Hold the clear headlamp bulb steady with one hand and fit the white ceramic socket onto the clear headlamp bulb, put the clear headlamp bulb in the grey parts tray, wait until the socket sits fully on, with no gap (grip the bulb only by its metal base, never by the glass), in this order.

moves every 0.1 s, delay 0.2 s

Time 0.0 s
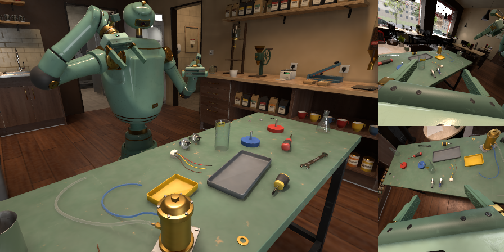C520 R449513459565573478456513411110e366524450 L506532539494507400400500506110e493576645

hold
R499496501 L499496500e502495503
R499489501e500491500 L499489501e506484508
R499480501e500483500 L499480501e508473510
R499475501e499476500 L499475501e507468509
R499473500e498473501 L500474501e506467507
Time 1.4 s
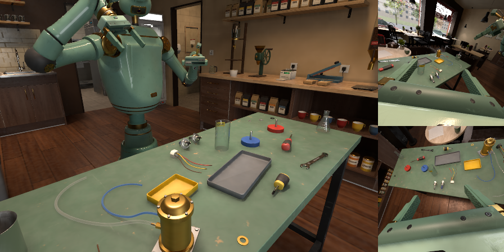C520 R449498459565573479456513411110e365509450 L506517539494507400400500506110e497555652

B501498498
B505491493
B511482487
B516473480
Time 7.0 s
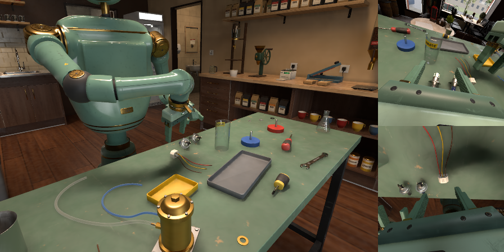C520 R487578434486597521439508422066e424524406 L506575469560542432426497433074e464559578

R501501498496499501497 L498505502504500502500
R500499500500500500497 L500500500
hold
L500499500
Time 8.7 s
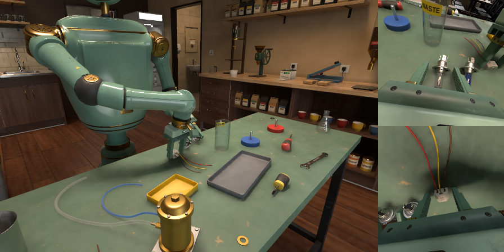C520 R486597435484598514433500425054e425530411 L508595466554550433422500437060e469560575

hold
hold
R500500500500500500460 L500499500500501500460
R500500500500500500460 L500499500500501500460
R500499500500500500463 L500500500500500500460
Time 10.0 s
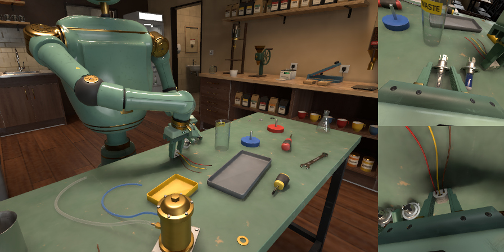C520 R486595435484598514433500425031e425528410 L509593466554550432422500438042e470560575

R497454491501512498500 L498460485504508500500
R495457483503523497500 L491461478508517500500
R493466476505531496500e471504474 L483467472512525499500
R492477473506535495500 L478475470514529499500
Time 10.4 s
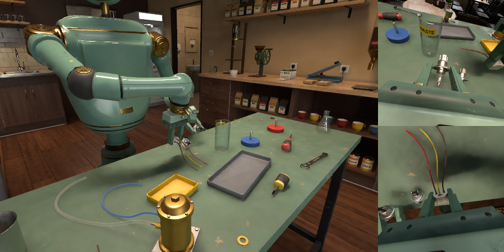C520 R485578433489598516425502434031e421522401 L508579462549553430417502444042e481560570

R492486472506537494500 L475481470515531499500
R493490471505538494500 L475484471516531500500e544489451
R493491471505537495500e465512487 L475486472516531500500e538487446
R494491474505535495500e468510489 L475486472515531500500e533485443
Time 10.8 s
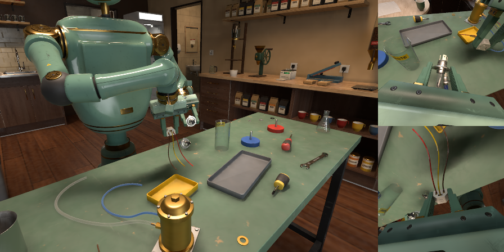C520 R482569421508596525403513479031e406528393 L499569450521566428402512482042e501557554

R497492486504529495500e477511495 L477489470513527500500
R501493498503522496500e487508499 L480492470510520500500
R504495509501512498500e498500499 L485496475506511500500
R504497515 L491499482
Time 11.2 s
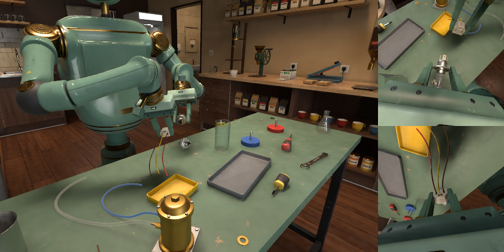C520 R481565413526594524405520525031e396532390 L490564437494580440404512525042e511552531

R503498512 L497500490
R501499505
hold
L499500500
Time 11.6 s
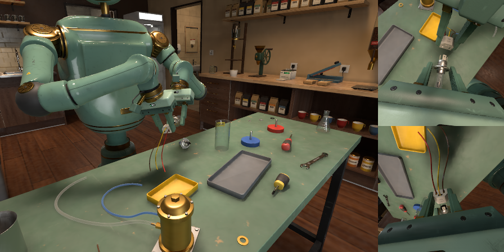C520 R482564417529593522407521532031e398532390 L487564431491582443405511531042e511551524

hold
hold
R502499504502500499500
R504499508503500497500
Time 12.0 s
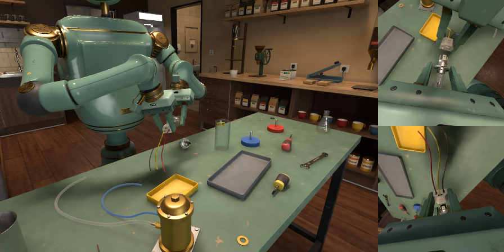C520 R482564417529593523407521531031e398532390 L486564431491582443405511531042e511551524

R505499510503501497500
R505499509503501497500
R503499506
hold
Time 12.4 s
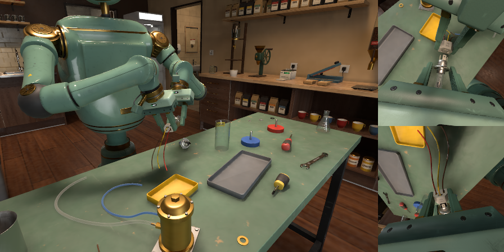C520 R484564420532591526408522533031e398534392 L486564431491582443405511531042e511551524

hold
hold
R500500502
R501500503
R501499504
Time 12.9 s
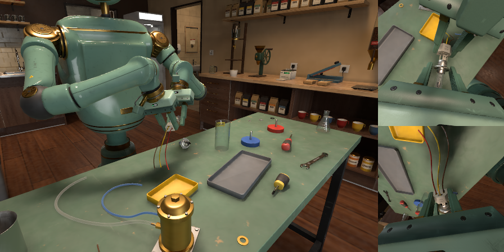C520 R484564421533591527409523533031e398534392 L486564431491582443405511531042e511551524

R501499504
R500499504
R501499504
R501498505 L499499500500501500500
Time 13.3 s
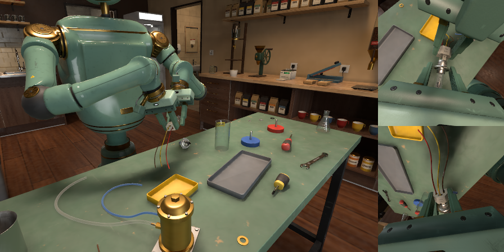C520 R485564423533591527409523533031e399535393 L487564431491582443405511530042e511551524

R501498505
hold
R501499504
hold
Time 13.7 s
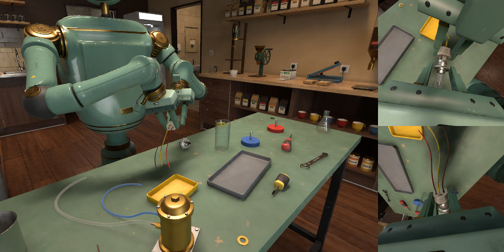C520 R485564423533591526409523533031e399534393 L487564431491582443406511531042e511551524

hold
R501499505
R501499506501499499500
R502499507500496499500
R502499507499494499500 L498500498
R502499507499494500500 L498500498499500501500
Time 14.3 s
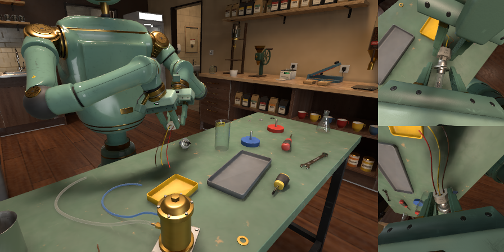C520 R485564424533591526408524532031e400534393 L487564431491582444406511531042e511551524

hold
R500499506503505500500
R500500506505513500500e496506502
R500500506504511500500e497502500
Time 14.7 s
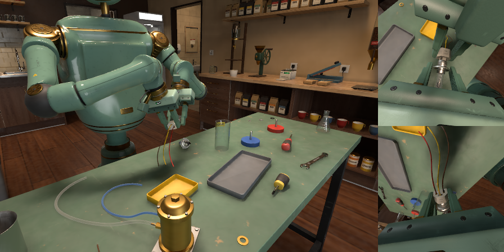C520 R486564425532591526408524530031e401534393 L487564432490582443405510531042e511551525

R501499506502503500500e500498499
R502499505499492499500e503494498
R502499505498486499500
R501500505498488499500
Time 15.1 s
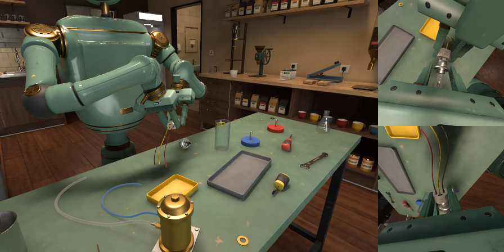C520 R486564425533591525410523536031e400533392 L487564432491582443405510531042e511551525

R501500505500496499500
R500500506503506500500
R500499506505512500500
R501499506504510500500
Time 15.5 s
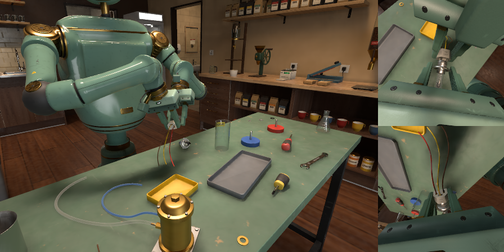C520 R486564425532591526408524531031e401532392 L487564432491582444406511531042e511551525

hold
R501500505500497499500
R501500505499493499500
R501500505
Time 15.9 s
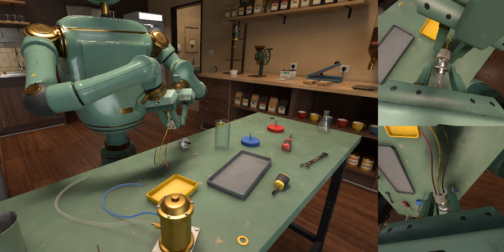C520 R486564425534591525410523538031e400533392 L487564432491582443405511531042e511551525

hold
R501500505501498499500
hold
hold
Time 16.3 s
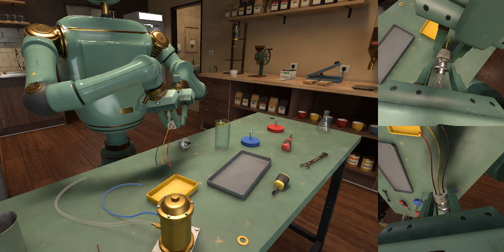C520 R486564425533591526409523534031e400532392 L487564432491582443405511530042e511551525

R501499505
R501499506500497499500
R502499506499493499500
R502500507499492499500
hold
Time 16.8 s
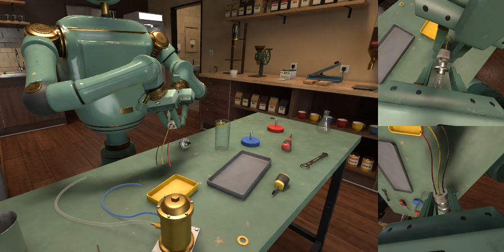C520 R486564425532591526408524531031e401532392 L487564432491582443405511531042e511551525

R501500507502501499500
R500500507504509500500
R500500507505512500500
R501500506503508499500
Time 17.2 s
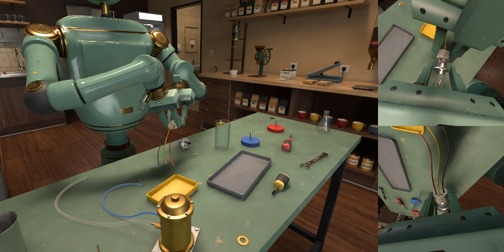C520 R486564426532591526408523533031e401532392 L487564432491582444406511531042e511551525

R502500506501499499500
R502500506498489499500
R502500506497486499500
R502499506499490499500
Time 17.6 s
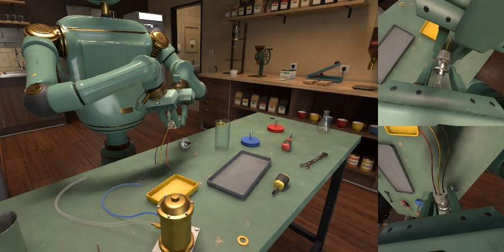C520 R486564426533591526409523534031e401532392 L487564432491582443405511530042e511551525

R501500506501500499500
R500500506504509499500
R500500506505512500500
R501500506503508500500
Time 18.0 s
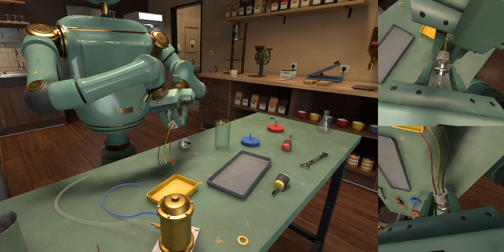C520 R486564426532591526408523533031e401532392 L487564432491582444406511531042e511551525

R502500506501500499500
R502500506499491499500
R502500505498487499500
hold
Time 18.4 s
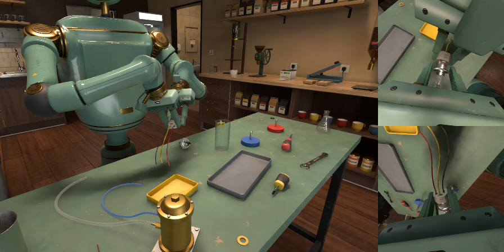C520 R486564427533591526409523535031e401532392 L487564432491582443405511531042e511551525

R501500506500498499500
R500500506502505499500
R500500506503506499500
R501500506502502499500
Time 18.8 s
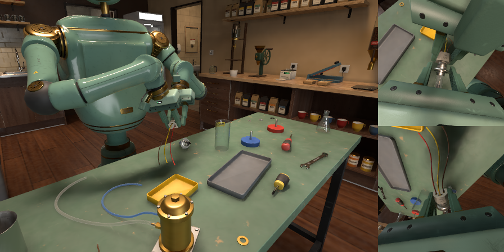C520 R486564427532591526408523531031e402532392 L487564432491582443406511531042e511551525

hold
hold
hold
R501500507502503499500
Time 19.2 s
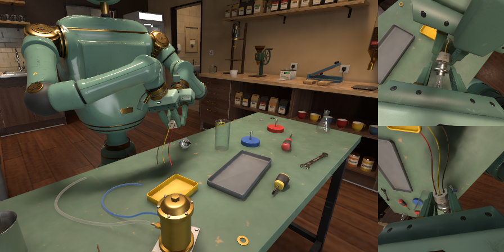C520 R486564427533591526409523534031e401532392 L487564432491582444406511531042e511551525

R502500508503506499500
R502499508
hold
R502499507499492499500
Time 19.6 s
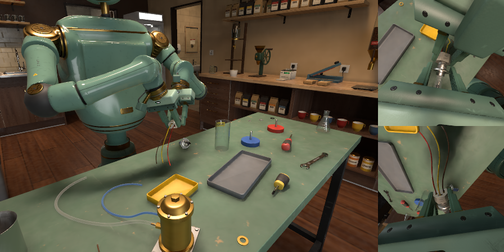C520 R486564427534591525411523539031e401533393 L487564432491582444406511531042e511551525

R502499507498486499500
R502499507498488499500
R502500507500495499500
R501500507503505499500
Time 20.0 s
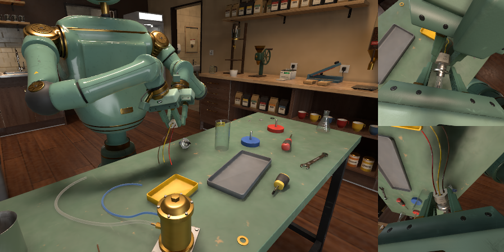C520 R487563428531591526407524528031e403531392 L487564432491582443405511531042e511551525

R500500508505511500500
R500500507504509500500
hold
R502499507502499499500
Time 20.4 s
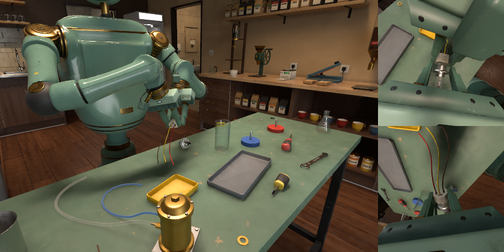C520 R487564428533591525410523536031e402532393 L487564432490583445406511534042e512550525

R502499507501495499500
hold
hold
hold
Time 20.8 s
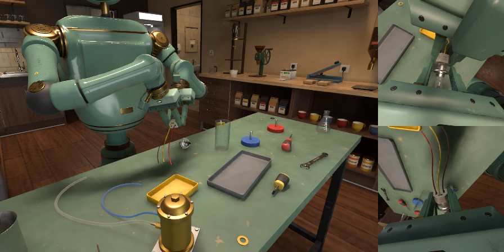C520 R487564428532591525409523533031e402532393 L487564432491582444406511531042e512551525

hold
R501500507502500499500 L498499498
L499499501
L500499503
L501499504499500501514
L501499502499500501508
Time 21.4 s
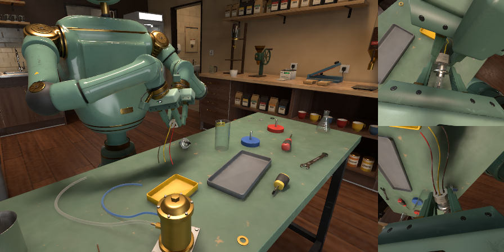C520 R487564429533591526409523533031e402532393 L487564433491582444406511531042e512551526

hold
hold
L500499501
L501499503
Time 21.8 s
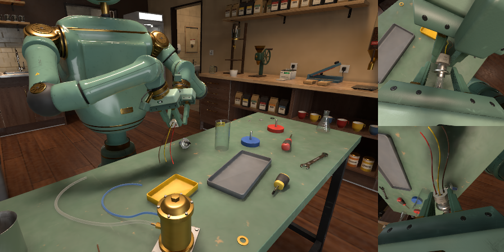C520 R487564430533591527409524533031e402533393 L488564433490581443406510531050e512551527

L501499506
L501499507
L501499505
L501499503
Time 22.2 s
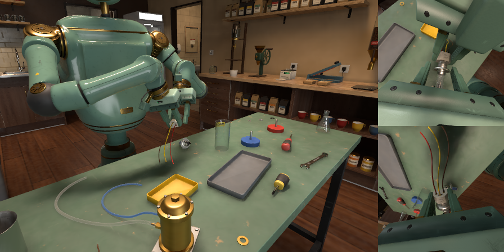C520 R487564430533591527409524533031e402533393 L488564435490581443406510531050e513550529

hold
hold
L499500500500500500460
L499500500500500500460
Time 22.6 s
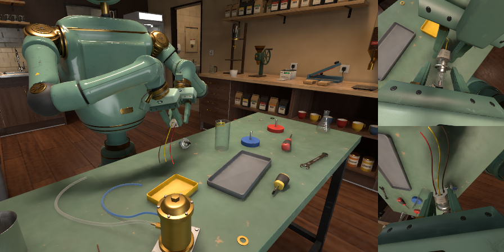C520 R487564430533591527409524533031e402533393 L489563436490581443406510531050e513550530

R499499501 L500500500500500499490
L500500500500500499490
L500500500500500500490
hold
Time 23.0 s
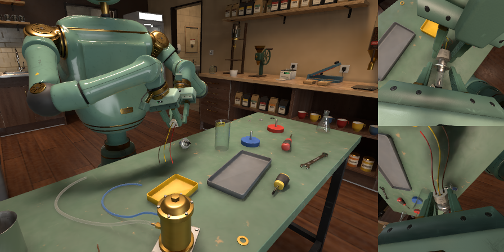C520 R487564429533591526409524534031e402533393 L488564436490581443406510532042e513550530

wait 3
R500499503
R501499505500499500500
R501499507500496500500
R501499507499494500500
R501499507499494500500
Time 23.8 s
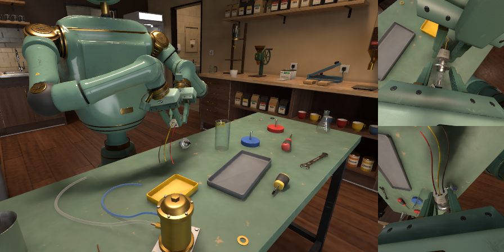C520 R488564430533591526409524533031e403532393 L489564436490582443406510531042e513550530

hold
R500499507503505499500
R500499507505512500500
R500499507505510500500
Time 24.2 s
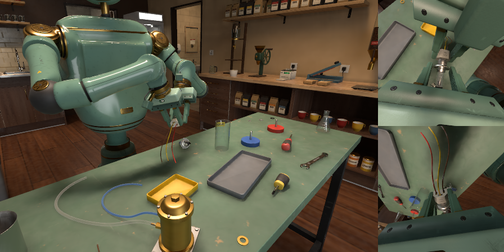C520 R488564430531592525407524529031e404532393 L489564437490582443406510531042e513550530

R501499506503502499500
R502499505500493499500
R502499505498486499500
R501499505498488499500
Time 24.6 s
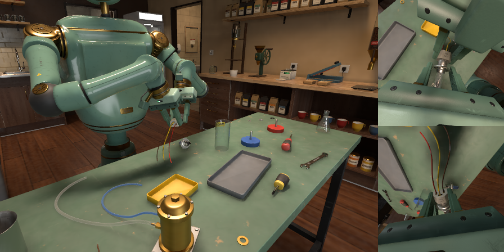C520 R488564431534591525411522539031e404533394 L489564437491582443406511531042e513550530

R500499505500495499500
R499499505502504499500
R499499506504511499500
R500499506504510499500
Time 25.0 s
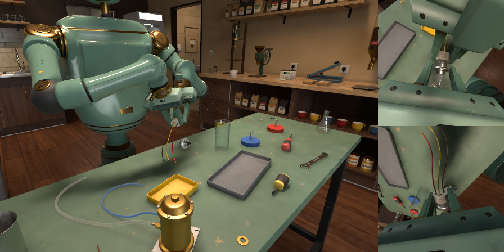C520 R488564431531591526407523528031e404531394 L489564437490582443406511531042e513550530

R501499505503503499500
R501499504501496499500
R501499504499493499500
hold
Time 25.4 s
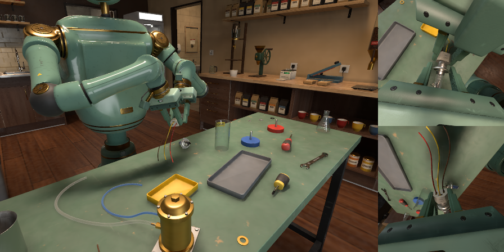C520 R488564432534591526410523538031e404533394 L489564437490582443406511532042e513550530

hold
hold
hold
hold
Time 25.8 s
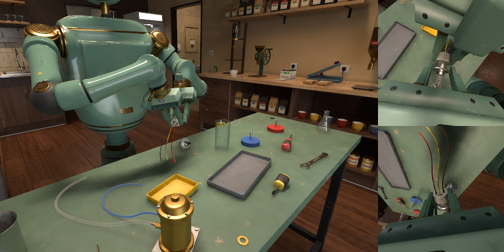C520 R488564432533591525409523534031e404532394 L489564437491582443405511531042e513550530

R501499505
R501498507
R501498507
R501498508501497499500
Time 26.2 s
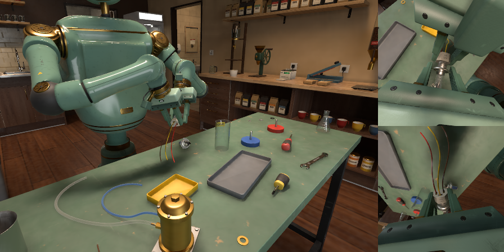C520 R488564432533591525409523534031e404532394 L489564437491582443405511531042e513550530

R501499508501494499500
R501499507500493499500
R501499507500494499500
R501499507501498499500
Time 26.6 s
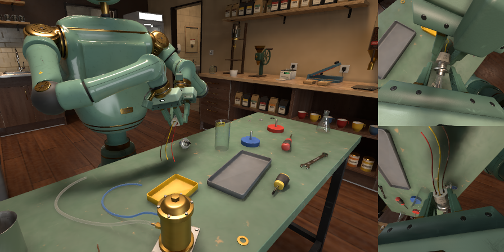C520 R488563432532591526408524530031e405531394 L489564437491582443406511531042e513550530

R500499508504505500500
R500499508505511500500
R500499507504509500500
hold
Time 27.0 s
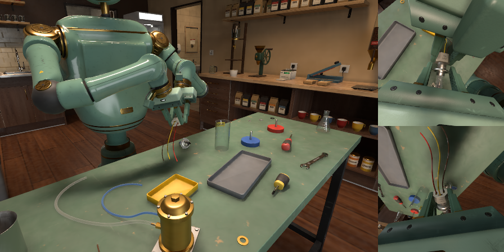C520 R489563433532591525409523533031e405532394 L489564437490582444406510532042e513550530

R501498506502498499500
R501498506501495499500
R501498506501495499500
hold
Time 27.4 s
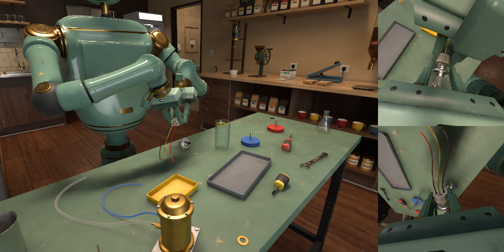C520 R489563433533591525410523536031e405532394 L489564437490582444406510532042e513550530

hold
R500499504
R499499502
R499500500
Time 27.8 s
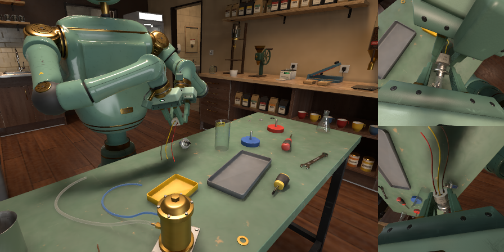C520 R489563433533591525409523534031e405532394 L489563437491582443405510531042e513550530

R498500499
R498499499
R499499499
R499499499
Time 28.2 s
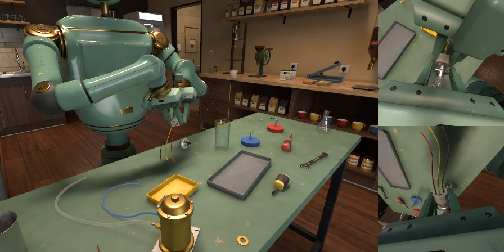C520 R488564432533591526409523534031e404532394 L489564436490582443405510531042e513550530

R499499499500499500500
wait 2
R500499501
R500499502500499500525
hold
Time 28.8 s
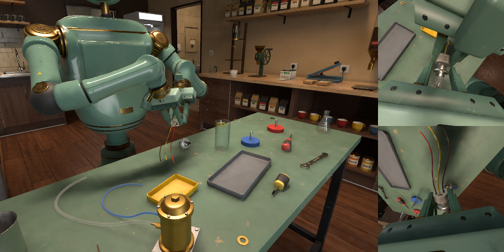C520 R488564432533591526409523534031e404532394 L488564436490581443405510531042e513550530

hold
L499499500500500500490
L500500500500500500490
L500500500500501500460
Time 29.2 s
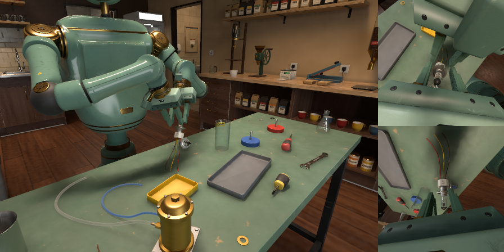C520 R488563432533591527409523534036e404532394 L489564436490581443405511531043e513550530

L500500500500501500460
L499499500500500500460
hold
hold
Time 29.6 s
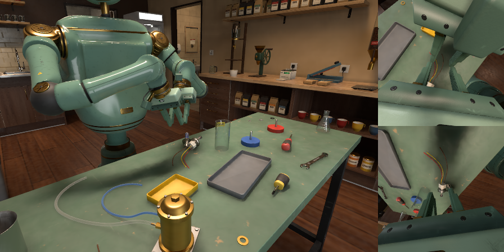C520 R488563432533591527409523534036e404532394 L489564436491581443405511531044e513550530

hold
L500500500
hold
hold
